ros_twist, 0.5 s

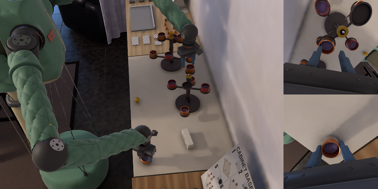R 593 -489 30, 0 0 -100, 85 -53 0, 47. L 877 -58 269, 0 0 -100, -95 -31 0, 47. Base. Camera 634 -1355 1397, -2 70 -72, 100 -6 -8

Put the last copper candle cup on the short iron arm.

right_twist: {linear: {x: 0.053, y: 0.064, z: 0.125}, angular: {x: 0.00, y: 0.00, z: 0.00}}
right_gripper: {position: 0.037}
left_twist: {linear: {x: -0.192, y: -0.004, z: -0.004}, angular: {x: 0.00, y: 0.00, z: 0.62}}
left_gripper: {position: 0.047}
cmd_vel: {linear: {x: 0.000, y: 0.000}, angular: {z: 0.002}}
